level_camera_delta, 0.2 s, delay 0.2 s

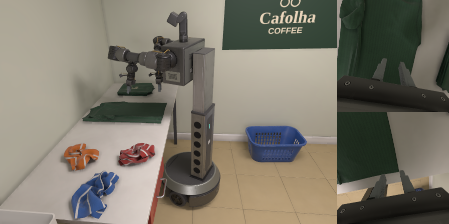R -110 780 1950, 0 100 0, 12 0 99, 36. L -377 753 1872, -26 97 3, 12 0 99, 33. Base. Camera 1723, -2 46 89, 100 4 0

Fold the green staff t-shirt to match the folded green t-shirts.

R510517498 L461525534502509506500 B500500500
